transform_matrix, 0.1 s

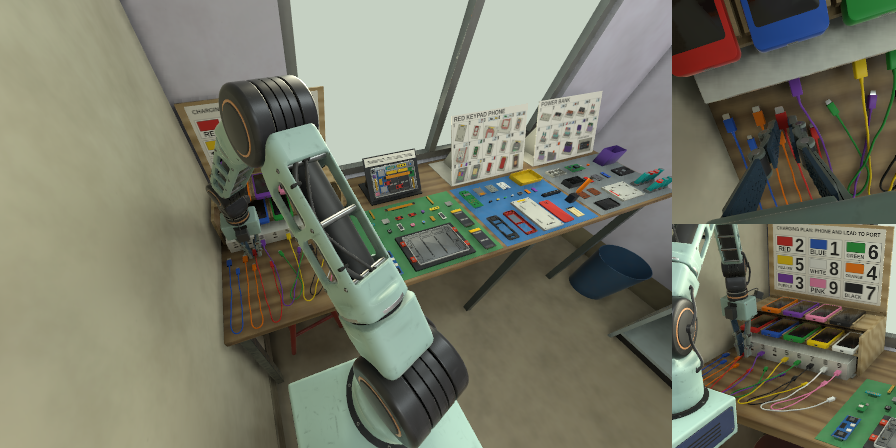R 536 215 52, 8 0 -100, 0 -100 0, 15. Base. Camera -5 110 708, 64 -22 -74, -32 -95 0
matrix: 0.997 -0.004 0.079 0.536 -0.004 -1.000 -0.003 0.215 0.079 0.003 -0.997 0.052; gripper: 0.015
base: 0.000 0.000 0.000

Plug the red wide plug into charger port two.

matrix: 0.997 -0.005 0.077 0.541 -0.005 -1.000 -0.002 0.223 0.077 0.002 -0.997 0.051; gripper: 0.008
